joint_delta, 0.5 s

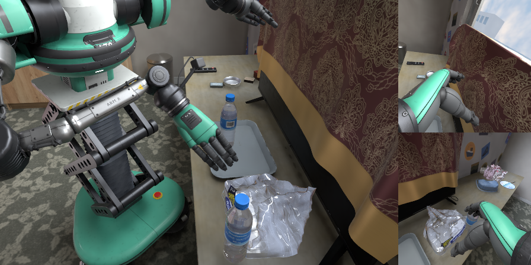R joints 65 30 -75 117 20 -80 108, 494 45 275, 15 46 -88, 95 -31 0, 96, tips 15 -9 124, 21 103 125, 4 103 125, -13 104 122, -28 102 104. L joints 16 131 -9 144 63 -99 -157, 373 471 479, 67 53 -52, 62 -78 0, 96, tips 15 12 123, 21 -106 124, 4 -106 125, -13 -107 122, -28 -104 102. Torso joints 208. Camera 789 -371 695, -53 61 -60, 76 65 0

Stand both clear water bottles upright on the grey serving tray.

R488563549460485450584500t500500500i500500501m500500501r500500500l500500500 L498500500500499500501500t500500500
